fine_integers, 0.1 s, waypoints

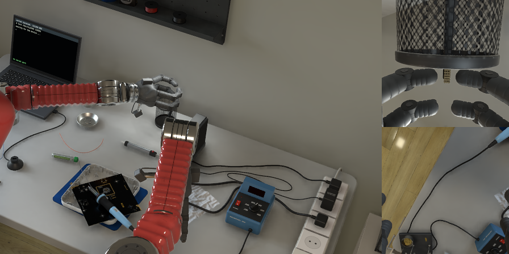R 541 63 236, 0 0 -100, 0 100 0, 126, tips 18 -74 147, 18 74 147, -18 74 147, -18 -74 147. L 634 660 120, 95 25 -19, -26 96 -1, 17, tips 18 17 130, 18 -16 131, -18 -15 130, -18 14 130. Camera 360 -904 1351, 15 74 -65, 99 -13 9
54053,6336,23583,-6,-31401,-1,12610,1842,-7382,14668,1842,7363,14674,-1842,7364,14674,-1842,-7363,14674,63359,66006,11950,-2444,17512,1798,1690,1842,1715,13047,1842,-1575,13067,-1842,-1464,13028,-1842,1429,12981

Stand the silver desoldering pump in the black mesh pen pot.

53981,6315,23601,-7,-31404,-1,12610,1842,-7381,14668,1842,7362,14674,-1842,7362,14674,-1842,-7362,14674,63423,66014,12045,-2445,17512,1799,1805,1842,1657,13047,1842,-1685,13067,-1842,-1606,13026,-1842,1708,13034
